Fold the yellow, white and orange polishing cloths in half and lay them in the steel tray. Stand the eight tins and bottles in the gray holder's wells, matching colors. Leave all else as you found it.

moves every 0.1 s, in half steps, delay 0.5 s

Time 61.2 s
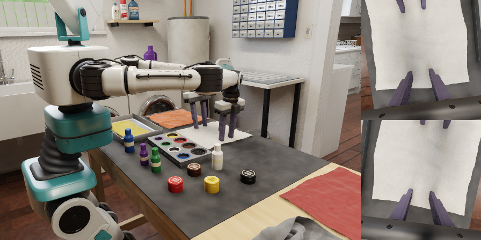C519 R546614518494599508582500557043e519536445 L522613556511598484417500444043e440539564

R499508501
L501506499
hold
R499508501501500501493 L503508500500500500494
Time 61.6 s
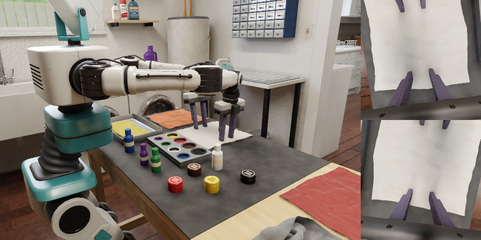C519 R546615518494600508582500557043e519536445 L522614555511598485417500444043e440540564

hold
hold
R499508501500500500504
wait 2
R501508501501500501496 L501508499500500500494
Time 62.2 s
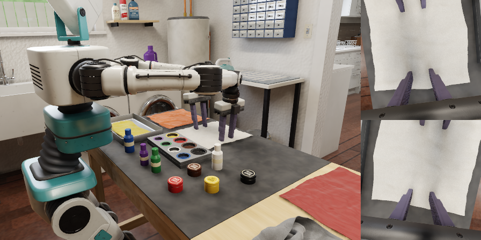C519 R546615518494600508582500557043e519537445 L522614555511598485417500444043e440540563

hold
R500510500500500500495 L500506500
hold
L503508500
